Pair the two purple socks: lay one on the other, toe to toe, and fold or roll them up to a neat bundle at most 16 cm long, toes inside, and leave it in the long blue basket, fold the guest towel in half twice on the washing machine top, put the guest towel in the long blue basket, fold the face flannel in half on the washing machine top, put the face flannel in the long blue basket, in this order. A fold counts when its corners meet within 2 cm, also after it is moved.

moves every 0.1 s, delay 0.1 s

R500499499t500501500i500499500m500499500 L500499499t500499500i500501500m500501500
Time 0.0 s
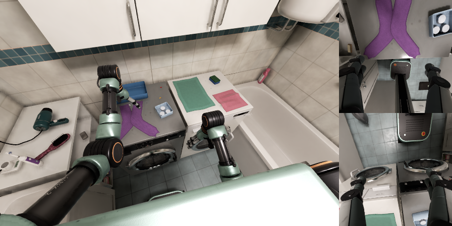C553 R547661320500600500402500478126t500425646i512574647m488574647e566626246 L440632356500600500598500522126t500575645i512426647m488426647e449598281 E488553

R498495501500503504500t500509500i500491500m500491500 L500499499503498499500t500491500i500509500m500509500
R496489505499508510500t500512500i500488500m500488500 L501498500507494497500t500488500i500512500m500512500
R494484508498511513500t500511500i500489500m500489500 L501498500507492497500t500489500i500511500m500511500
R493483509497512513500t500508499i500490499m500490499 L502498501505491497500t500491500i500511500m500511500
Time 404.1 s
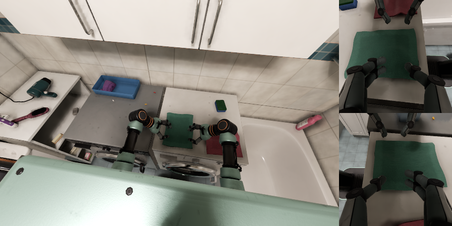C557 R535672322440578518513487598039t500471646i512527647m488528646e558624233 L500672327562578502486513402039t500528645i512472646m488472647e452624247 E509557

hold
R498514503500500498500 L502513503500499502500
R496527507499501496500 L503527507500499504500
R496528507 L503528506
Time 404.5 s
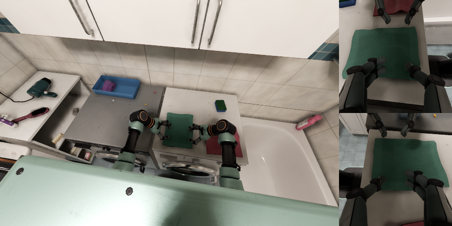C557 R534677323442579518513487598039t500471646i512527647m488528646e558624234 L501676328561579502487513402039t500528645i512472646m488472647e453624248 E509557

R498520504500500498500 L501520503
R500516500 L499516500
R500513497 L499514497
R499507490 L499507490
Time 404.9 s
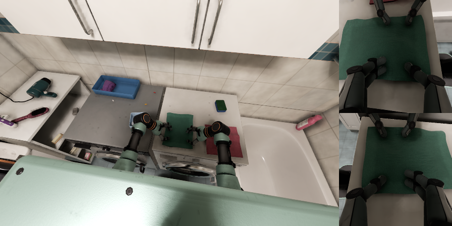C557 R534686325444581518513488598039t500471646i512527647m488528646e557624236 L501686329560580502487512402039t500528645i512472646m488472647e453624250 E509557

R498503482 L498502483
R497502477 L497502479m500501500
R496502476t500497500 L497501478t500502501m500502500
R496502477t500496501 L497501479
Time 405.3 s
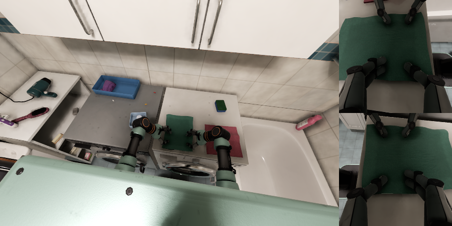C557 R533686319444581518513487598038t500473645i512527647m488529646e556624232 L500687324560580503487513402039t500527645i512472646m488470647e453624246 E509557

R497502477m500498500 L497501479t500503501m500503500
R497502476t500495501 L497501478
R496499477 L497499479t500503501m500503500
R497487484t500495501 L498487486
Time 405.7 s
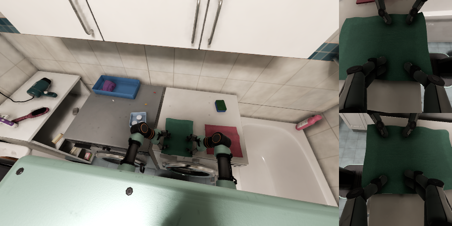C557 R532686310444581518513487598039t500473645i512527647m488529646e554624223 L499686315560580503487513402039t500528645i512472646m488471647e453624238 E509557

R499475491500500500500t500499501i500499500m500496500 L498474491500500500500t500501500
R499472487506500500500t500508498i500494499m500495499 L497472486506501498500t500492498i500505499m500505499
R498478477512499500500t500519495i500488497m500489497 L495478476512501497500t500485496i500510498m500509498
R497488467517499500500t500502500i500499500m500500501 L493488467516501496500t500499500i500502500m500501500
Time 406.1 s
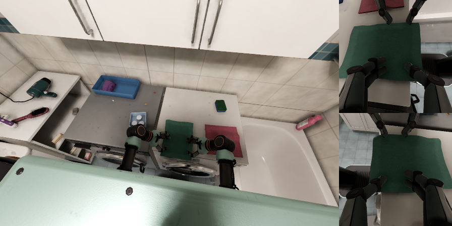C557 R531677304444580522513482597034t500474645i512525646m488525646e551623215 L498678309561579507486519403035t500526645i512474646m488475646e453623229 E509557

R497495464519499500500i500503501m500503501 L492495464518501495500m500498501
R498499465519499499500 L492499465518501495500t500507502
R498501467518499499500 L493501467518501495500
R498503471518499499500 L494503471518501495500
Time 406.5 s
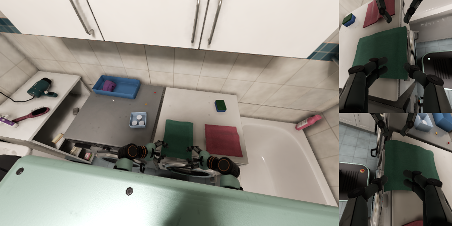C557 R530675291444572542511456589034t500474645i512525646m488525647e550616194 L495675297566571525487544411034t500527645i512475646m488475647e449616208 E509557

R498505474519499499500 L494505473518500496500
R499508480519500499500 L495508480518500496500
R500512486519500499500 L497512486518501497500
R500517494518500498500 L499517494519500497500
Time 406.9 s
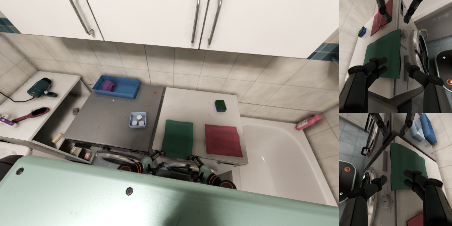C557 R530678281445558560510433574035t500473645i512525647m488526647e551607178 L493678287570557542490567426035t500527645i512475646m488475647e444607194 E509557

R500520500518500497500 L500520499519500497500
R500522503519500497500 L500522503519500498500
R500521503519499497500 L500521503518500498500
R500520503518500497500 L501521503518500497500
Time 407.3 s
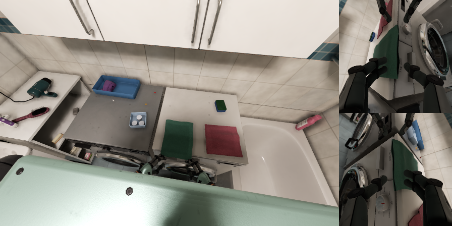C557 R530686281446542573507416553035t500473645i512525647m488526647e553608179 L493686286572541556493584447035t500527645i512475646m488475647e443608195 E509557

R501519502517500497500 L500519502517500498500
R501512502511500498500 L499511502512500499500
R501503502504500499500
L500500501
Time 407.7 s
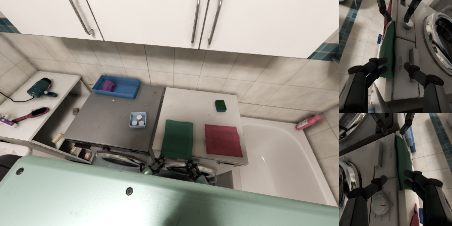C557 R530692282447528580505407536035t500473645i512525647m488526647e555613186 L493692287573527563495593465035t500527645i512475646m488475647e442613202 E509557

hold
hold
hold
L500500501
R500500502 L500500502
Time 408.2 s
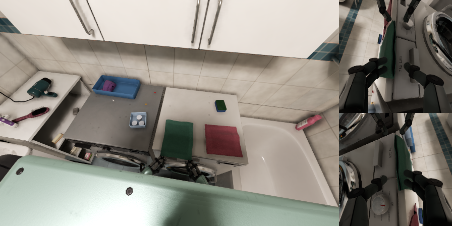C557 R530692282447528580504407536035t500473645i512525647m488526647e555613187 L493692287573528563495593465035t500527646i512475646m488475647e442613203 E509557

hold
hold
hold
R502499508501499500500t500502500i500499500m500499500 L501499509501501500500t500498499i500501500m500502499
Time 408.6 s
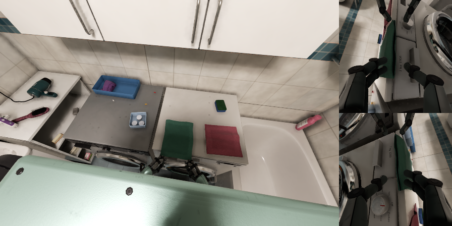C557 R530692282447528580504407536035t500473645i512525647m488526647e555614187 L493693287573528563495593465035t500527646i512475646m488475647e442614203 E509557

R503499516502498501500t500507498i500495499m500495499 L502499517501502499500t500494498i500504499m500506498
R504499520502497501500t500503499i500498499m500498499 L502499521502502498500t500497499i500501500m500503499
R505500520502497501500t500508498i500493499m500493499 L502499521502502498500t500493499i500505499m500505499
R505499520502497501500t500497501i500501501m500501501 L502499521502503499500t500502501i500499501m500498501
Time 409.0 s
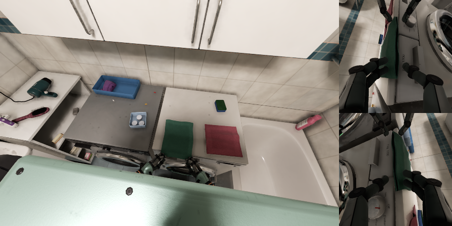C557 R531692287445526579504406534028t500478644i512523646m488523646e556616191 L493692293574525562496594467028t500523644i512477646m488478646e442616207 E509557

R504499517502497501500t500501501i500498501m500498501 L502499518501503499500t500499501i500502501m500502501
R502498510499498501500t500502502i500497501m500497501 L501498512498502500500t500498501i500503501m500503501
R500498503495500501500t500503501i500495500m500495500 L500497504495501501500
R500497500493500501500t500504500i500495500m500495500 L500497499493500501500t500496500i500505500m500505500
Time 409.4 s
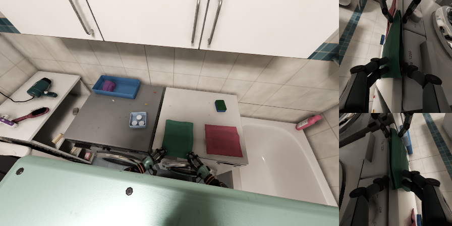C557 R532692294441524577505406533025t500479645i512521647m488521647e559619196 L494692300577524559496594467026t500522645i512478647m488479646e441619213 E509557

R500496499493500501500t500506500i500495500m500495500 L500497498493500501500t500496500i500505500m500505500
R500497498492500501500i500495500m500495500 L500497499493500501500t500496500i500505500m500505500
R500497499493500501500t500505500i500495500m500494500 L500497500493500501500t500496501i500505500m500506500
R500497500493500501500t500505500i500495500m500494500 L500497499493500501500t500496501i500505500m500506500
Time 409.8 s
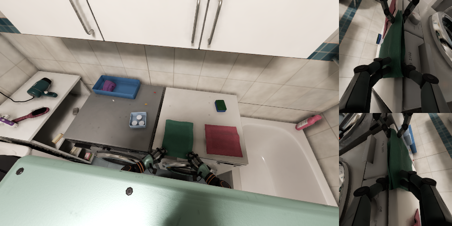C557 R532691294441531574506410543014t500485646i512515647m488517647e559618194 L494691300577531556494590458016t500517645i512484647m488484647e441618211 E509557

R500497499493500501500t500506500i500495500m500493500 L500497499493500501500t500495500i500505500m500506499
R500497499493500501500t500506500i500495500m500493499 L500497499493500501500t500494500i500505500m500507499
R500497499493500501500t500506500i500494500m500491499 L499497499493500501500t500494500i500506500m500508499
Rt500507499i500494500m500496498 Lt500494500i500506500
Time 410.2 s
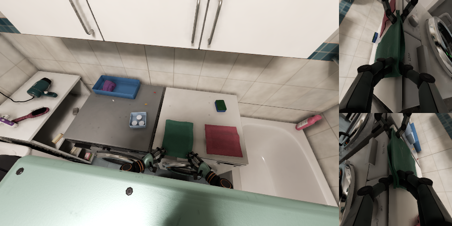C557 R532690294441538571507415552006t500489646i512510647m488514649e558617192 L494690300576538552493585448008t500512646i512489647m488486648e441617209 E509557

R500499500498500500500t500503499i500493499 L500499500498500500500t500493499i500506499m500503498
Rt500503498i500492499 Lt500497499i500507499m500503498
Rt500508496i500494497m500491497 Li500507499
Rt500515493i500491495m500487495 Li500507499
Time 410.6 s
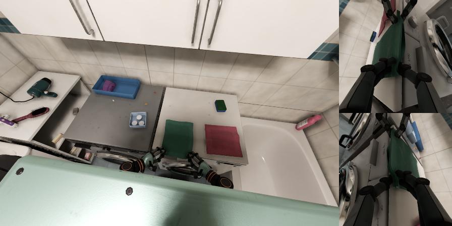C557 R532689294441541569508417555005t500489647i512507648m488514648e558616191 L494689300576540551493583445003t500510647i512493648m488485648e441616208 E509557

Rt500521491i500487493m500483494 Lt500490496i500506497m500509497
Rt500521490i500485493m500482493 Lt500483492i500510494m500514494
Ri500485493 Lt500479490i500513493m500517493
Li500514493
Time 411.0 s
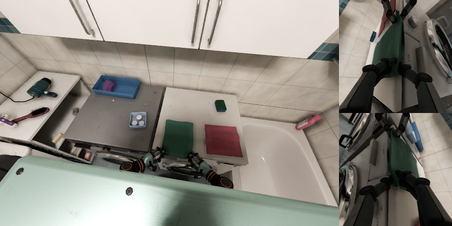C557 R532689294441541569508417555001t500492646i512507647m488513648e558616191 L494689300576540551493583445002t500509647i512494648m488486648e440616208 E509557

Li500514493
hold
R500496500496500501500 L500496500496500500500
R500486501489499502500 L500485501489501501500
R500477503484499503500 L499477503483501502500
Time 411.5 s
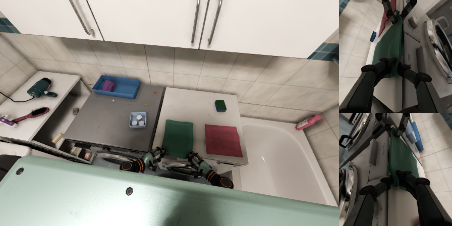C557 R532688294440541569508418557001t500492646i512507647m488513648e558616191 L494688300576541550493582443000t500508646i512494647m488487647e440616208 E509557

R500473504481499504500 L499473504481501502500
R501472505481499504500 L500472504481501501500
R501470505481499505500 L500470504481501501500
R501467504481499506500 L500467504480501500500
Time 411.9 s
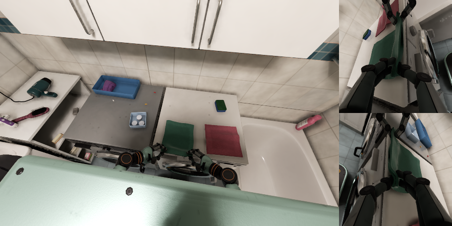C557 R532678295437554555510435575000t500492646i512507647m488510647e559616190 L494678301576554536490565425000t500508646i512494647m488489647e439616207 E509557

R501465503482499506500 L499466503481501499500
R501463503482498506500m500486494 L499464503481501499500
R501462503481498507500 L500462503481501499500
R501462502482499507500 L500462502481502499500
